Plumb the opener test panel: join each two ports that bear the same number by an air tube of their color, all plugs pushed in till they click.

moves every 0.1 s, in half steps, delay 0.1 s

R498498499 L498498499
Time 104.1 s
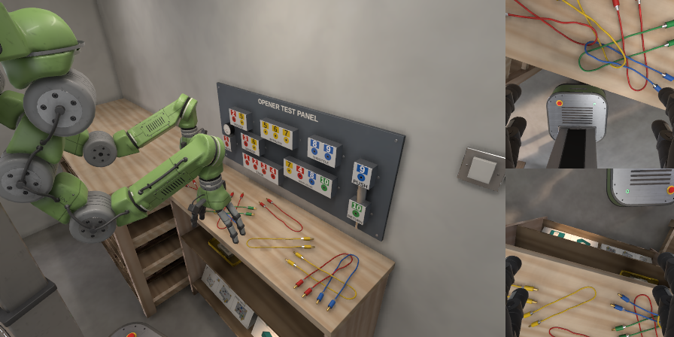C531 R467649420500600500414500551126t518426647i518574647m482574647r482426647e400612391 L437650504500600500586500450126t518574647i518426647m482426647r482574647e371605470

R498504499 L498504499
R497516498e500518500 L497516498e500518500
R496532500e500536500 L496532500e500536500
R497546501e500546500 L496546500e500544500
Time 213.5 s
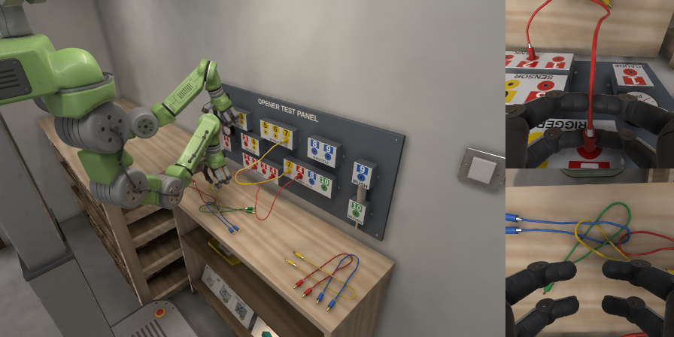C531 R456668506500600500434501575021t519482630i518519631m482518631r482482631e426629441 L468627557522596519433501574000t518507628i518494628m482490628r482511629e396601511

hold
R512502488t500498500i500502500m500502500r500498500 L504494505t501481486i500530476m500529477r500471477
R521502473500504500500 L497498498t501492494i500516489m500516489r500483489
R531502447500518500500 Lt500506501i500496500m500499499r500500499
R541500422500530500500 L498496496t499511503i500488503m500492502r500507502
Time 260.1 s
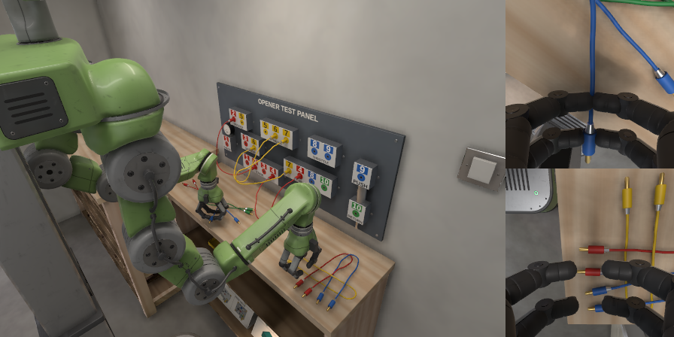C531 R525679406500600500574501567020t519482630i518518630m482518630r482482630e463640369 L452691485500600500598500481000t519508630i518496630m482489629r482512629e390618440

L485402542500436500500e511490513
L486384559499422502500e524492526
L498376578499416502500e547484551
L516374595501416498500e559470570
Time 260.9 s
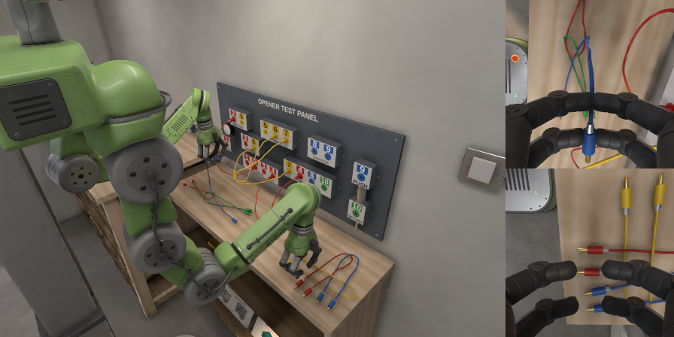C531 R526679406499600499574501567020t519482630i518518630m482518630r482482630e463640369 L455643518511599511557485581000t519508630i518496630m482489629r482512629e402610455

L502380568516420461500
L489380554512422460500
L480382546507424460500
L475382539507424457500
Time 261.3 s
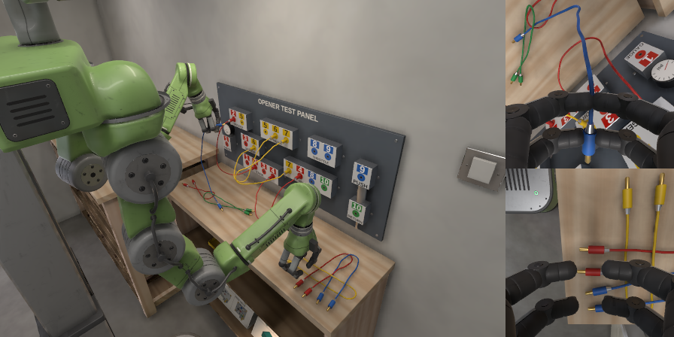C531 R525679406500600500574501567020t519482630i518518630m482518630r482482630e463640369 L456616533526591533495467594000t519507630i518496630m482489629r482512629e404607462

L467382532507426453500m500514492
L462382524507428448500
L466384515500430449500
L473388510492434451500
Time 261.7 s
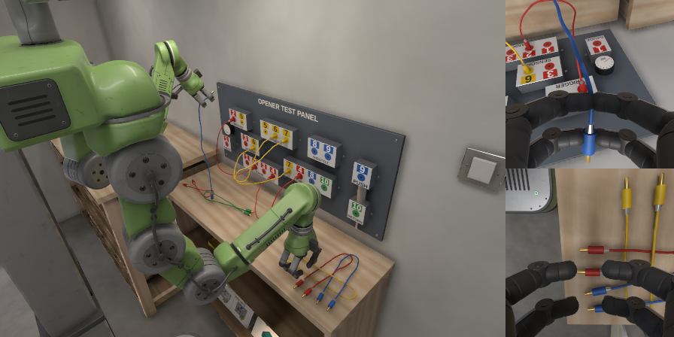C531 R525679406500600500574501567020t519482630i518518630m482518630r482482630e463640369 L449590541533578553436477574000t519507629i518496630m482489629r482512629e405604468

L490402506484438453500
L501420498477442456500
L505448496482456468500
L503472495489474480500
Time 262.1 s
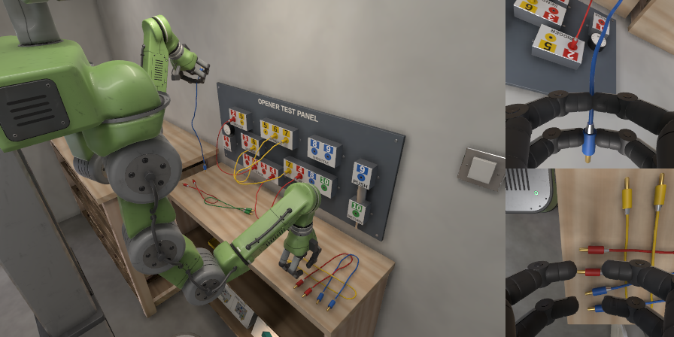C531 R525679406500600500574501567020t519482630i518518630m482518630r482482630e463640369 L447571542533574558408512538000t519507629i518496630m482489629r482512629e408593474

L500488496494488490500
hold
hold
L498498499
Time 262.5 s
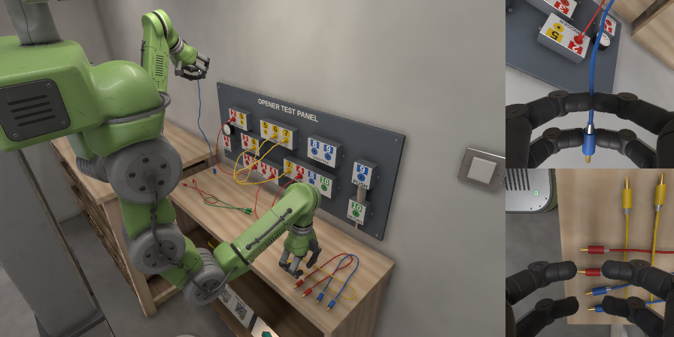C531 R525679406500600500574501567020t519482630i518518630m482518630r482482630e463640369 L448569541533574558406519529000t519507629i518496630m482489629r482512629e409590475

hold
hold
hold
hold
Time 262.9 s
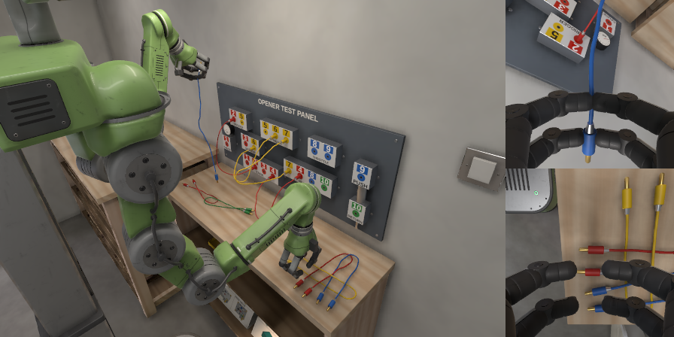C531 R525679406500600500574501567020t519482630i518518630m482518630r482482630e463640369 L448569542533574558406519530000t519507629i518496630m482489629r482512629e409590475

hold
hold
hold
hold
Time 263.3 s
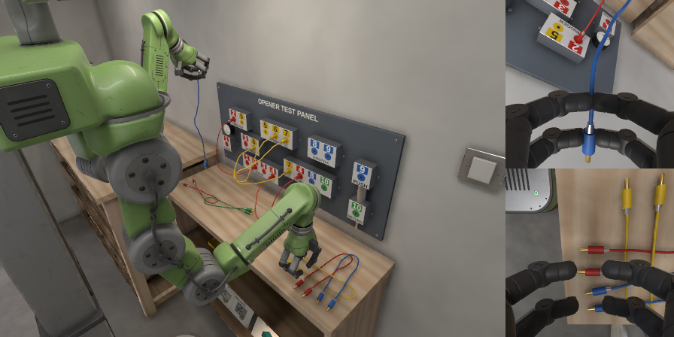C531 R525679406500600500574501567020t519482630i518518630m482518630r482482630e463640369 L448569542533574558406519530000t519507629i518496630m482489629r482512629e409590475

hold
hold
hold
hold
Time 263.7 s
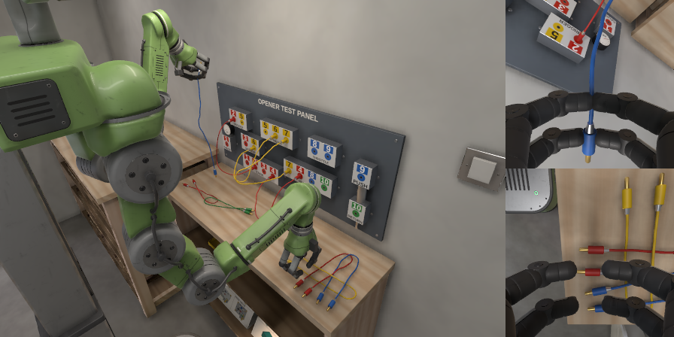C531 R525679406500600500574501567020t519482630i518518630m482518630r482482630e463640369 L448569542533574558406519530000t519507629i518496630m482489629r482512629e409590475

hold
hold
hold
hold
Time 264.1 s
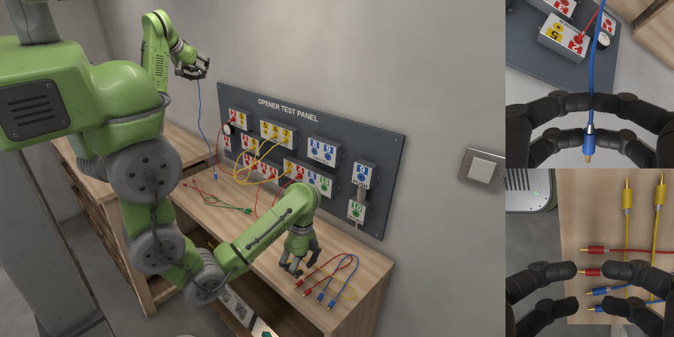C531 R525679406500600500574501567020t519482630i518518630m482518630r482482630e463640369 L448569542533574558406519530000t519507629i518496630m482489629r482512629e409590475

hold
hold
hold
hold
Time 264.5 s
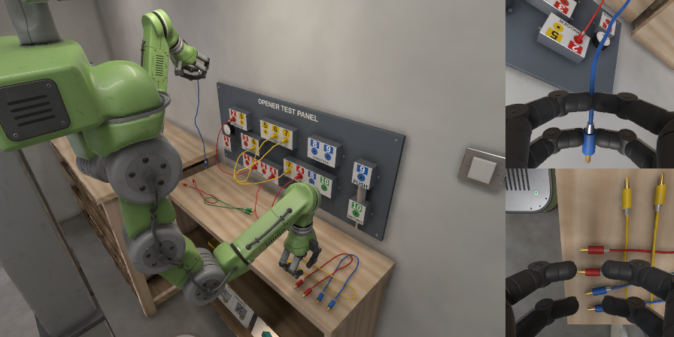C531 R525679406500600500574501567020t519482630i518518630m482518630r482482630e463640369 L448569542533574558406519530000t519507629i518496630m482489629r482512629e409590475

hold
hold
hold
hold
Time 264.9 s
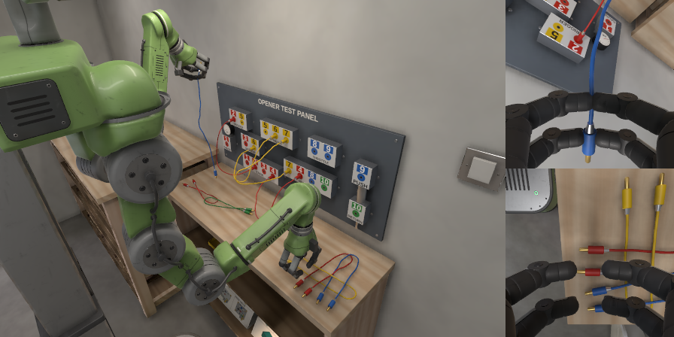C531 R525679406500600500574501567020t519482630i518518630m482518630r482482630e463640369 L448569542533574558406519530000t519507629i518496630m482489629r482512629e409590475

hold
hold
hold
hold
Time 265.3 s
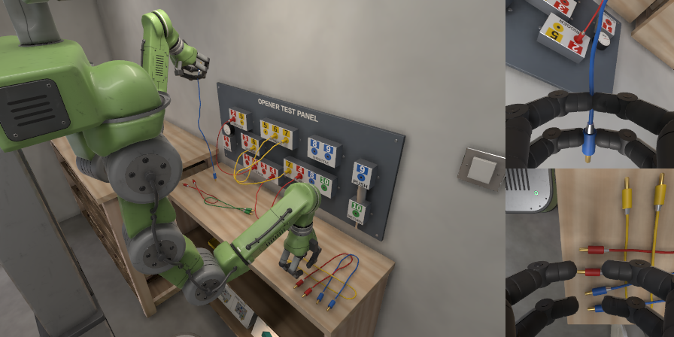C531 R525679406500600500574501567020t519482630i518518630m482518630r482482630e463640369 L448569542533574558406519530000t519507629i518496630m482489629r482512629e409590475

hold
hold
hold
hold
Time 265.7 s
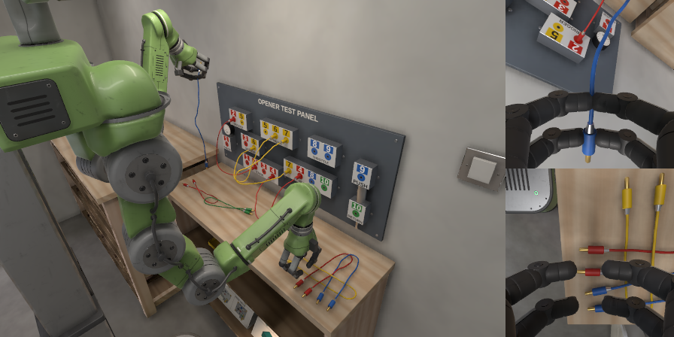C531 R525679406500600500574501567020t519482630i518518630m482518630r482482630e463640369 L448569542533574558406519530000t519507629i518496630m482489629r482512629e409590475

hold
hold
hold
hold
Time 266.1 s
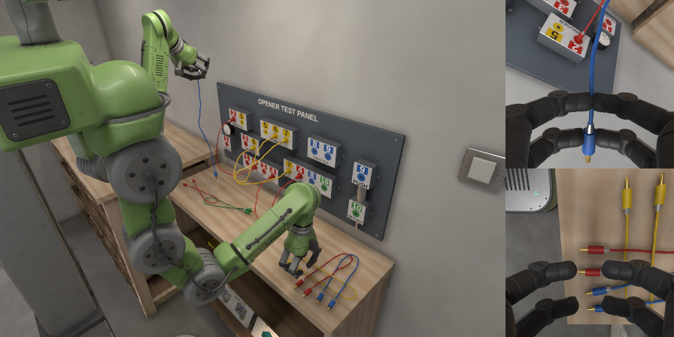C531 R525679406500600500574501567020t519482630i518518630m482518630r482482630e463640369 L448569542533574558406519530000t519507629i518496630m482489629r482512629e409590475

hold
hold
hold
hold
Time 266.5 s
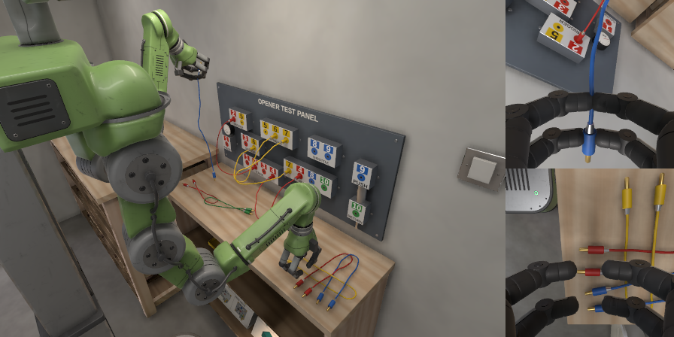C531 R525679406500600500574501567020t519482630i518518630m482518630r482482630e463640369 L448569542533574558406519530000t519507629i518496630m482489629r482512629e409590475

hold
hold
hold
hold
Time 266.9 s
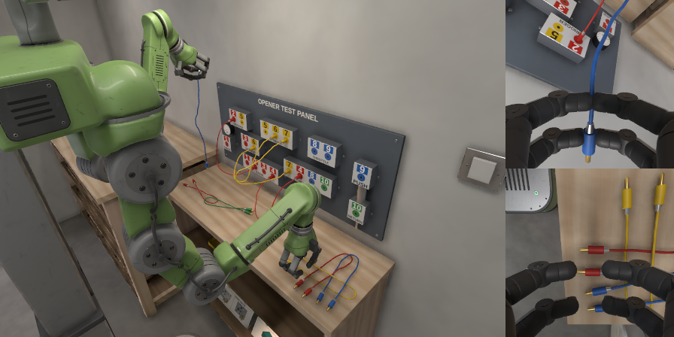C531 R525679406500600500574501567020t519482630i518518630m482518630r482482630e463640369 L448569542533574558406519530000t519507629i518496630m482489629r482512629e409590475

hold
Rt500498500i500502500m500502500r500498500 L513506482495506492500
L528514468489514484500
Rt500498500i500502500 L537522457483522478500
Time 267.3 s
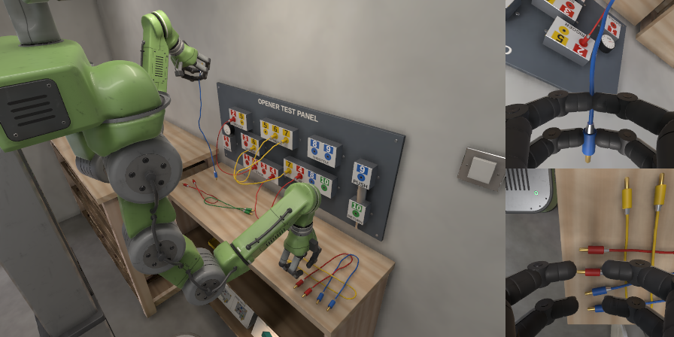C531 R525679406500600500574501567022t519481630i518519630m482519630r482481630e463640369 L450570539538575555408523532000t519507629i518496630m482489629r482512629e408591475

L538528448476526477500
L533530440473526479500
L532534433469528482500
L542542420465532484500
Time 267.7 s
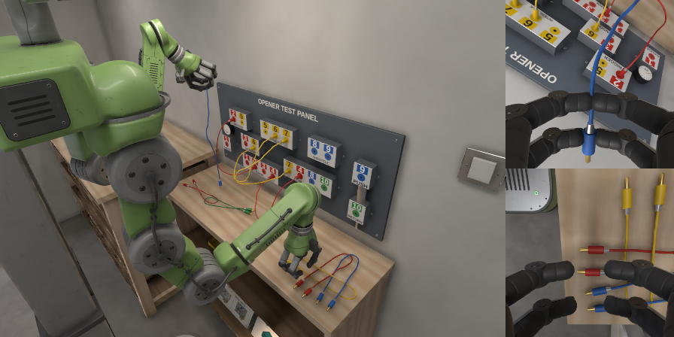C531 R525679406500600500574501567025t519480630i518520631m482520630r482480630e463640369 L459576527558575533420543542000t519507629i518496630m482489629r482512629e405595473

L553550406460536488500
L565550394464532495500
L573544388470526499500
L580526384477518500500
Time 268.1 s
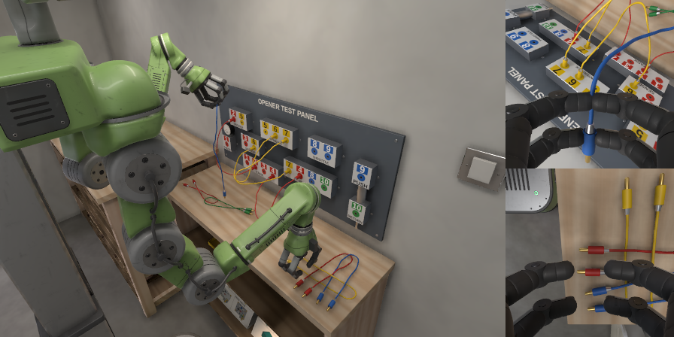C531 R525679406500600499574501567025t519480630i518520631m482520630r482480630e463640369 L472587506566575499434560545000t519507629i518496630m482489629r482512629e404600468

L579508386480510502500
L577498385482506503500e544504473
L574496386486506501500e541500466
L563496398493504500500e535502467
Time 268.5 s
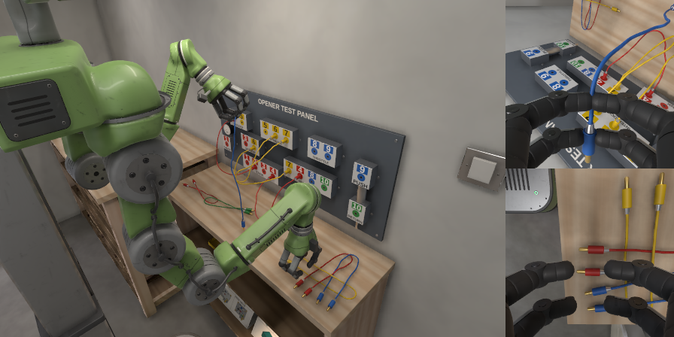C531 R525679406500600499574501567025t519480630i518520631m482520630r482480630e463640369 L489589481564575484436564541000t519507629i518496630m482489629r482512629e413603462

L551496414e534508469
Re502500501 L544498429504492498500e534514469
L543504439508484498500e528514461
L542534444513472510500e521512445
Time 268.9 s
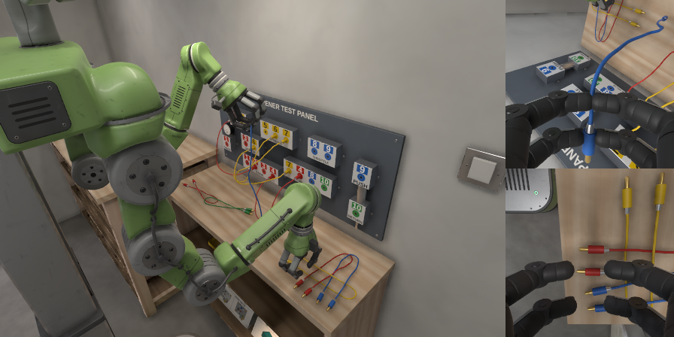C531 R525679406500600499574501567025t519480630i518520631m482520630r482480630e463641369 L501589464565575486434564540000t519507629i518496630m482489629r482512629e420605455

R497498501 L537570450515464523500
R492498509 L513598482511464532500
R485496521 L486614527505466538500
R472494544 L459620573499472537500
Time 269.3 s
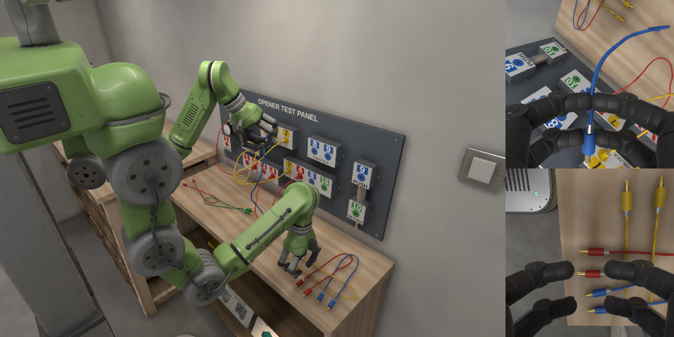C531 R524679407500600500574501567025t519480630i518520631m482520630r482480630e462641369 L506606458550586508415546526000t519507629i518496630m482489629r482512629e423607444

R459492566 L436620604495476532500
R449492579 L412622606491476532500
R446490584 L393620590489476535500e444516516
R446490584 L385620581486476536500e448506513
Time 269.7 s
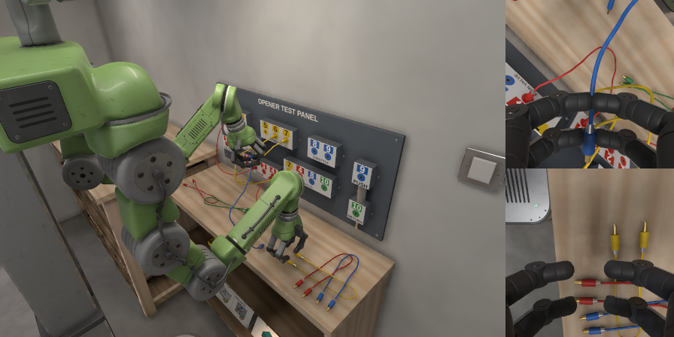C531 R516678422500600499574501567025t519480630i518520631m482520630r482480630e462640372 L490633478524596510403524507000t519507629i518496630m482489629r482512629e416613447

R445490581503502499500 L386616579484476535500
R450492577 L395612584486478527500
R457492570 L407602587491478516500
R468494551 L430576572496482507500
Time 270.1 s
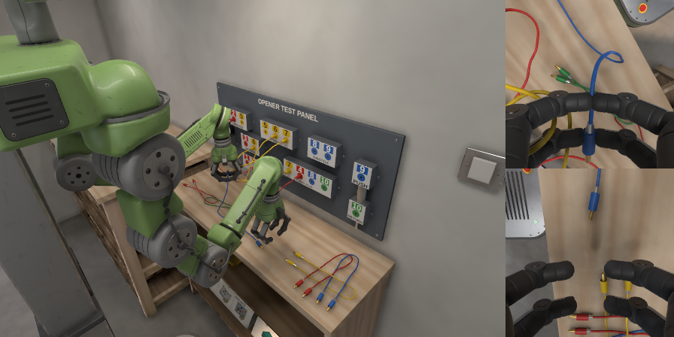C531 R505676439500600500575500567025t519480630i518520631m482520630r482480630e463639379 L466659496502600501401502489000t519507629i518496630m482489629r482512629e407617451

R480496530 L449546551501488503500
R489496510 L473518526502494501500
R496496500
hold
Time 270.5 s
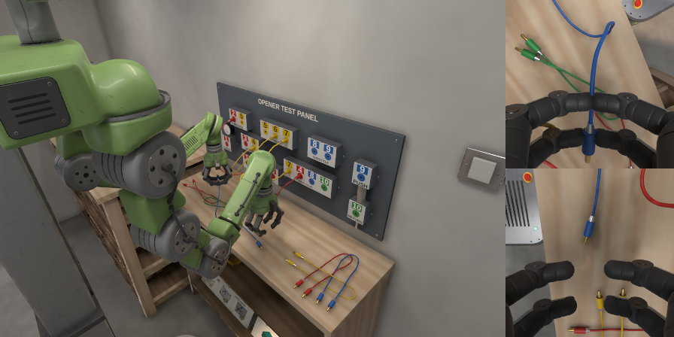C531 R501675446500600500575500567025t519480630i518520631m482520630r482480630e463638383 L457668506500600499402500481000t519507629i518496630m482489629r482512629e403622454

L499500497
hold
hold
R500500500
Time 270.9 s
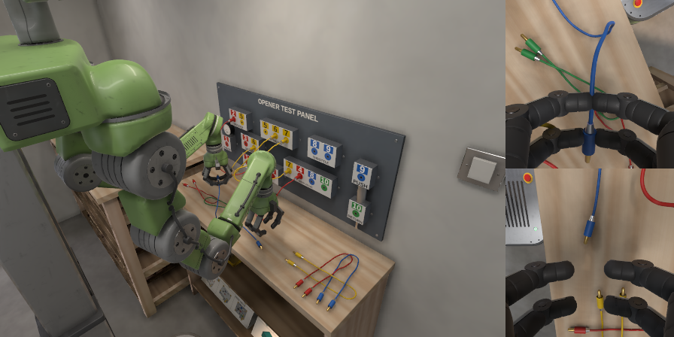C531 R501675445500600500575500567025t519480630i518520631m482520630r482480630e463638383 L457668506499600500402499481000t519507629i518496630m482489629r482512629e403622454

hold
hold
hold
hold
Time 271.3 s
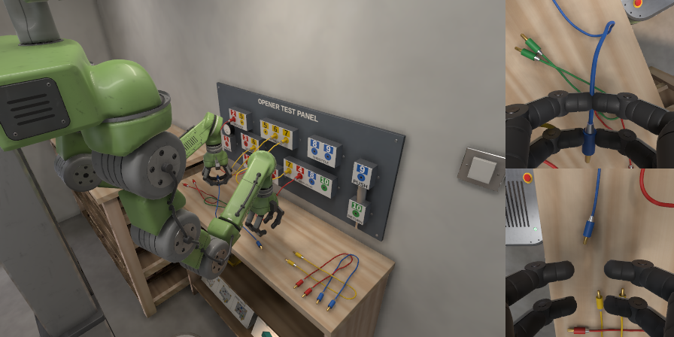C531 R501676446500600500575500567025t519480630i518520631m482520630r482480630e463638383 L457668506499600500402499481000t519507629i518496630m482489629r482512629e403622454

hold
hold
hold
hold
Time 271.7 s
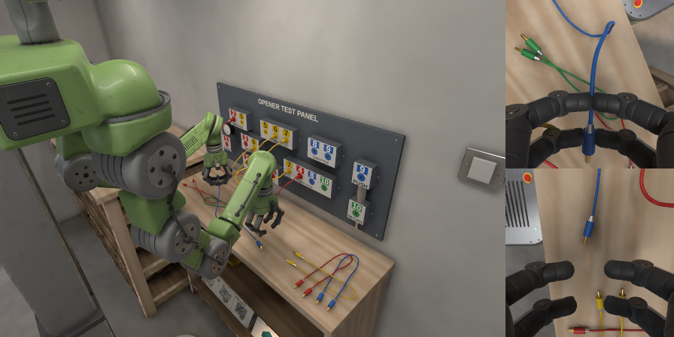C531 R501676446500600500575500567025t519480630i518520631m482520630r482480630e463638383 L457668506499600500402499481000t519507629i518496630m482489629r482512629e403622454

hold
R498504492
R498514483
R498526468500502500500
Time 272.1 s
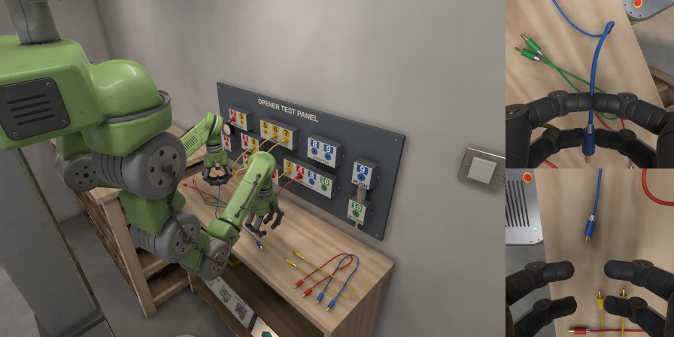C531 R501677445500600500574500567025t519480630i518520631m482520630r482480630e463639383 L457668506499600500402499481000t519507629i518496630m482489629r482512629e403622454

R496538456500508500500
R499544451500524500500
R501542454500540500500
R503530467498542499500
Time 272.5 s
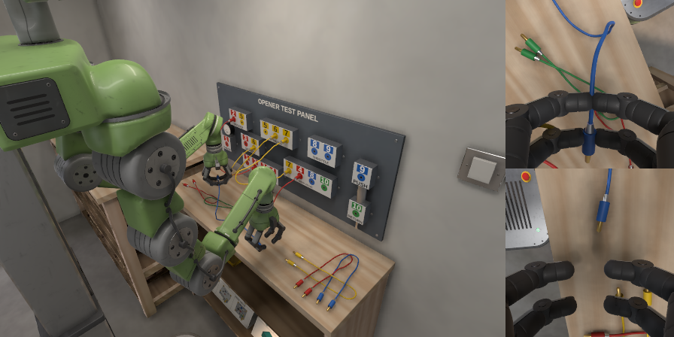C531 R501685436500600500582500557025t519480630i518520631m482520630r482480630e460642375 L457668506499600500402499481000t519507629i518496630m482489629r482512629e403622454

R502518480498534499500
R502508489501518498500
R500502496501506498500
hold
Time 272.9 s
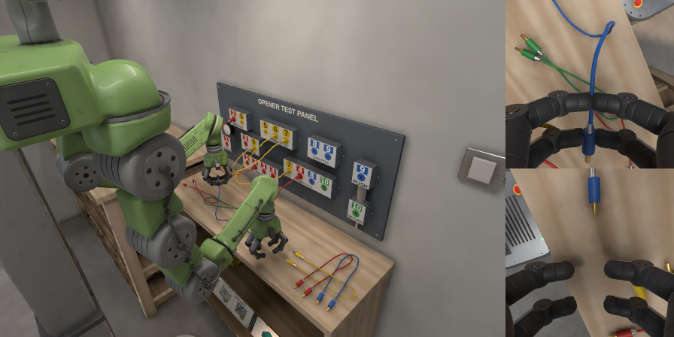C531 R502689432500600500592500539025t519480630i518520631m482520630r482480630e457643371 L457668506499600500402499481000t519507629i518496630m482489629r482512629e403622454

hold
L499498497
L501498494 B500502500
L504500493 B500504500
L505500491 B500505500
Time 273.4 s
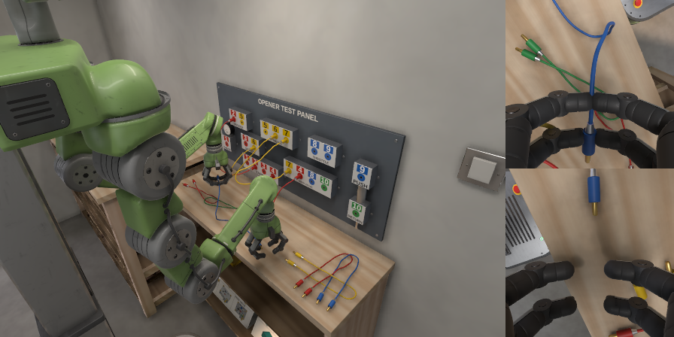C531 R502689432500600500592500539025t519480630i518520631m482520630r482480630e457643372 L457667506499600500402499481000t519507629i518496630m482489629r482512629e403622454

L508500491 B499507500
L511500486 B499509500
L512498484 B499511500
L513498482 B500512500
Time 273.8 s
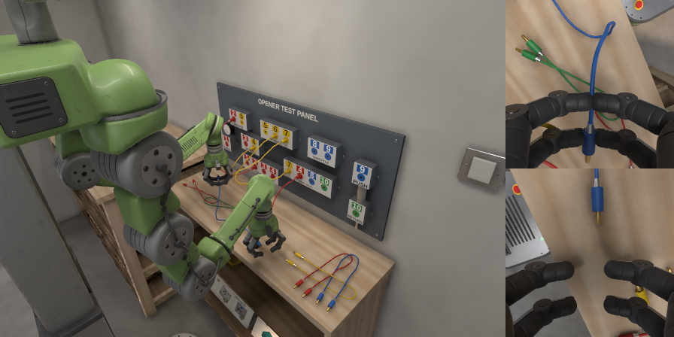C531 R500689434500600500592500539025t519480630i518520631m482520630r482480630e455643374 L458668506499600500402499481000t519507629i518496630m482489629r482512629e402622455

L516500481 B500513500
L518500481 B499514500
L519500479 B499515500
L519498476 B499515500
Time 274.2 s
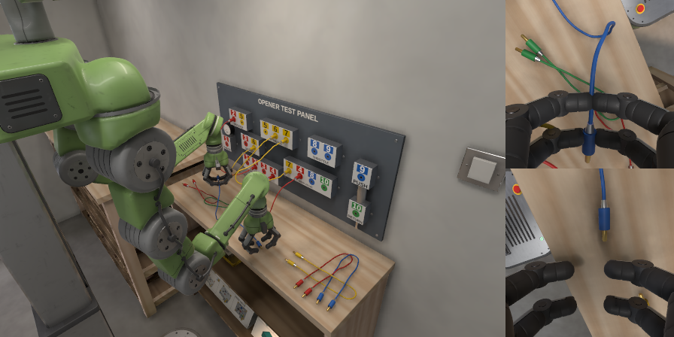C531 R496689438500600500592500539025t519480630i518520631m482520630r482480630e451643378 L458668506499600500402499481000t519507629i518496630m482489629r482512629e399623459

R497498498 L520498474 B499516500
L521500475 B499516500
L520500477 B499516500
L520498477 B499516500
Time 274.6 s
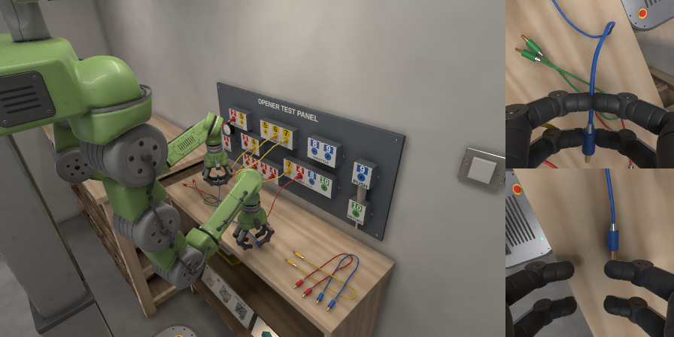C531 R491689443500600500592500539025t519480630i518520631m482520630r482480630e446643383 L458668506499600500402499481000t519507629i518496630m482489629r482512629e396623463

L520498477 B499516500
L518500478 B499515500
L518500478 B499514500
L517498480 B499512500
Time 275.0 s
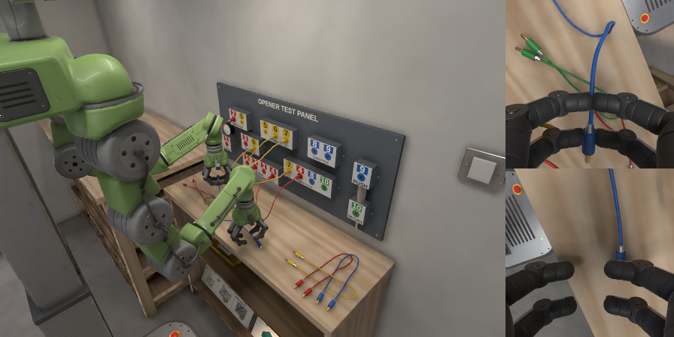C531 R486689448500600500592500539025t519480630i518520631m482520630r482480630e441643387 L457668506499600500402499481000t519507629i518496630m482489629r482512629e394623467

L514498480 B499511500
L512498484 B500510500
L511500486e504496498 B500509500
L509500489e504496498 B500507500
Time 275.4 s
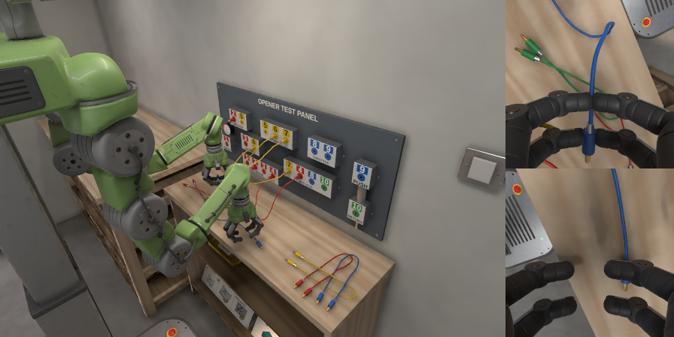C531 R482689452501600500592500539025t519480630i518520631m482520630r482480630e438643391 L457667506499600500402499481000t519507629i518496630m482489629r482512629e392623470

L504500493e503498499 B499505500
L501500494e501500498 B500503500
hold
hold
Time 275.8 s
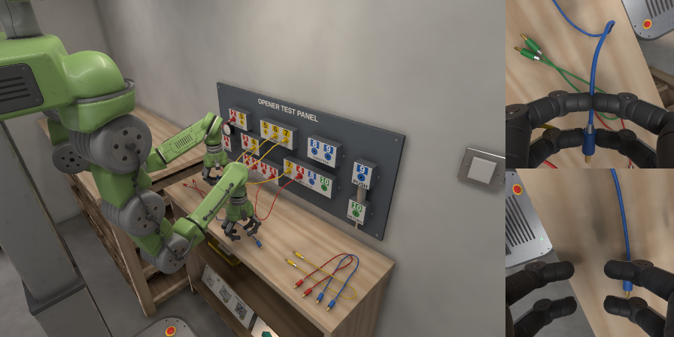C531 R481689454501600500592500539025t519480630i518520631m482520630r482480630e436642393 L457668506499600500402499481000t519507629i518496630m482489629r482512629e391622471

hold
hold
L498498499
hold
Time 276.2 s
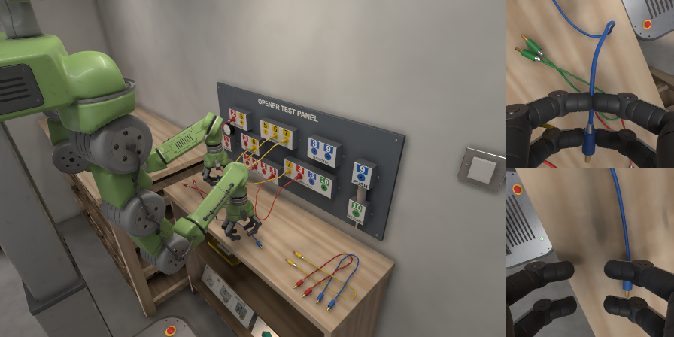C531 R481689453500600500592500539025t519480630i518520631m482520630r482480630e436642393 L457668506499600500402499481000t519507629i518496630m482489629r482512629e391622471

hold
hold
R509498505
R520498514
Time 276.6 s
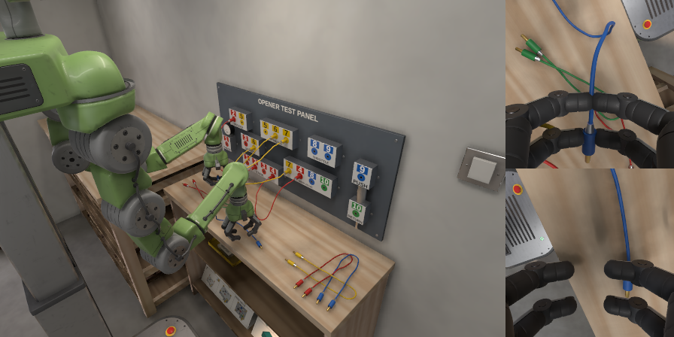C531 R481689453500600500592500539025t519480630i518520631m482520630r482480630e436642393 L457668506499600500402499481000t519507629i518496630m482489629r482512629e391622471

R534498525
R543496533
R538496530
R524496519502498501500
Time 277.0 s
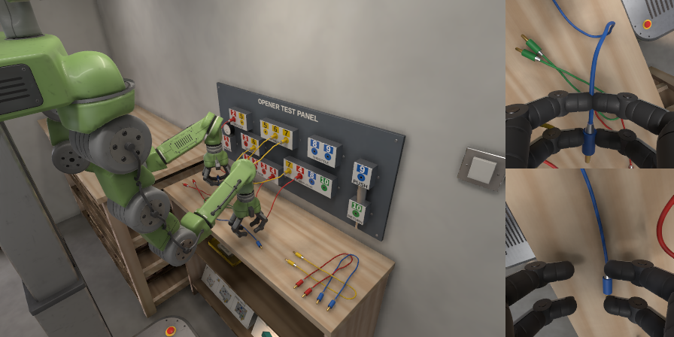C531 R488688458500600500592500539025t519480630i518520631m482520630r482480630e441641399 L457668506499600500402499481000t519507629i518496630m482489629r482512629e391622471

R510496506
R502496501
hold
hold
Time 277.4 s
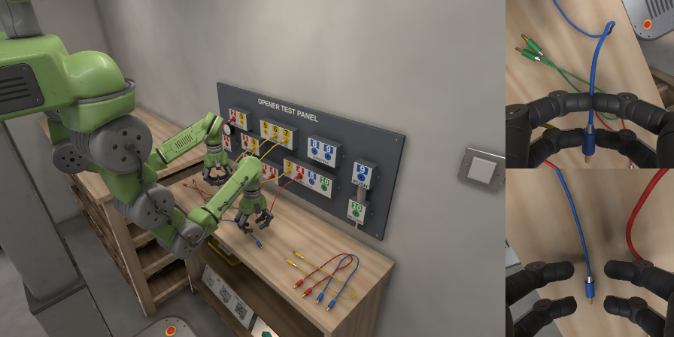C531 R491688461500600500592500539025t519480630i518520631m482520630r482480630e444640402 L457668506499600500402499481000t519507629i518496630m482489629r482512629e391622471

R498500499
hold
R500506496
R501514491500498500500
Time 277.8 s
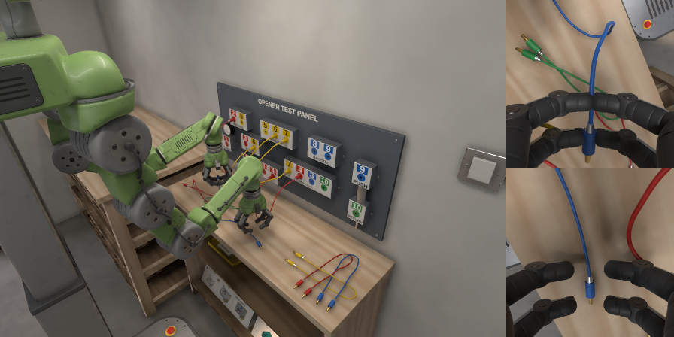C531 R491688461500600500592500540025t519480630i518520631m482520630r482480630e444640402 L457668506499600500402499481000t519507629i518496630m482489629r482512629e391622471

R501526487500496500500
R503538483501496498500
R505546484
R504544489
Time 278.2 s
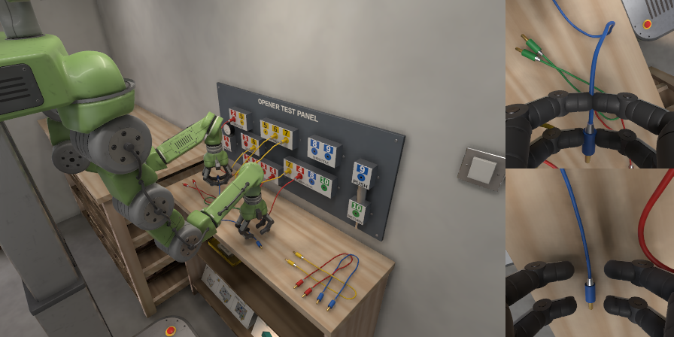C531 R492694459500600500591500542025t519480630i518520631m482520630r482480630e443641400 L457668506499600500402499481000t519507629i518496630m482489629r482512629e391622471

R501532494
R499520497
hold
hold
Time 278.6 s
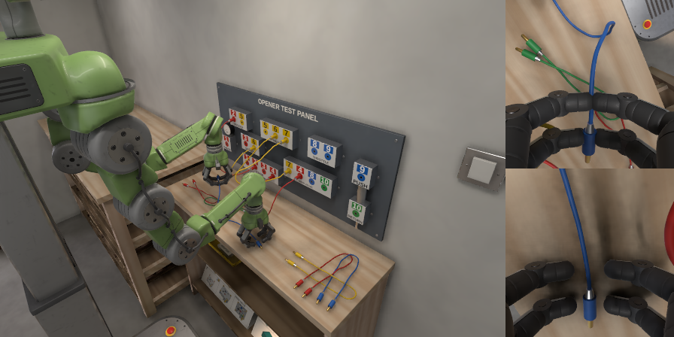C531 R493702457500600500591500542025t519480630i518520631m482520630r482480630e443641399 L457668506499600500402499481000t519507629i518496630m482489629r482512629e391622471

hold
R498500499
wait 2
Rt500506500i500495500m500495500r500505500
R496500500500498500500
hold
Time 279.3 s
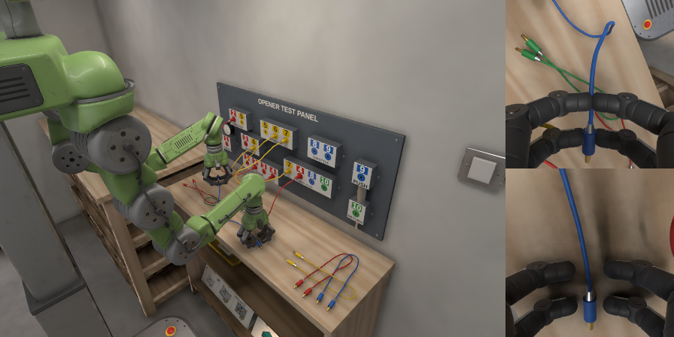C531 R493702457500600501591500542020t519483630i518518630m482518630r482482630e442641399 L457668506499600500402499481000t519507629i518496630m482489629r482512629e391622471

R498500499t500503500i500495500m500495500r500504500
Ri500495500m500496500r500504500
Rt500502500m500496500r500504500
Rt500503500i500495500m500495500r500504500
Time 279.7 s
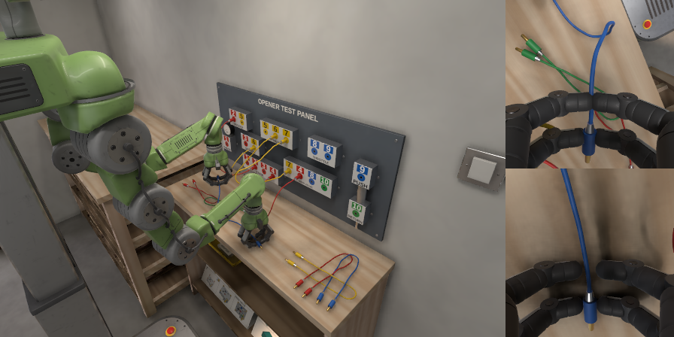C531 R493702457500600501591500543010t519487630i518512630m482513630r482486630e442641399 L457668506499600500402499481000t519507629i518496630m482489629r482512629e391622471

Rt500503500i500495500m500501500r500499500
Rt500504500m500501500
Rt500504500i500495500r500499500
Rt500504500i500495500
